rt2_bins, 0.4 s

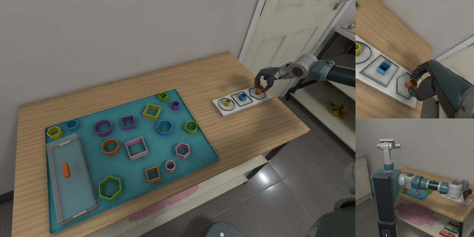R 384 -620 879, 0 0 -100, 91 -42 0, 22, tips 14 27 124, 24 64 125, 6 64 125, -10 43 56, -22 41 51. Base. Camera 289 151 1493, 36 -47 -80, -77 -64 3

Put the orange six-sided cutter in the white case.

0 128 128 126 128 128 128 236 128 128 128 128 128 128 128 128 128 128 128 128 128 128 128 128 128 128
